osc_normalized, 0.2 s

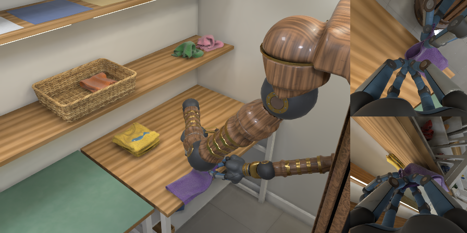R 526 -65 84, 90 17 -40, -19 98 -2, 4, tips 0 -8 180, 13 -2 180, -3 16 180, -19 1 180. L 619 -59 102, -13 0 -99, -99 8 13, 2, tips 0 8 179, 10 -2 179, -2 -13 180, -9 -1 176. Base. Camera -210 918 1196, 59 -59 -55, -72 -69 -3

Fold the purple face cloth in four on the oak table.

[0.004, 0.067, 0.052, -0.174, -0.028, 0.099, 1.00, 0.000, 0.000, 0.000, 0.000, 0.000, 0.000, 0.000, 0.000, 0.000, 0.000, 0.000, 0.000, 0.004, 0.062, 0.047, -0.027, 0.007, -0.200, 1.00, 0.000, 0.000, 0.000, 0.000, 0.000, 0.000, 0.000, 0.000, 0.000, 0.000, 0.000, 0.000, 0.000, 0.000, 0.000]
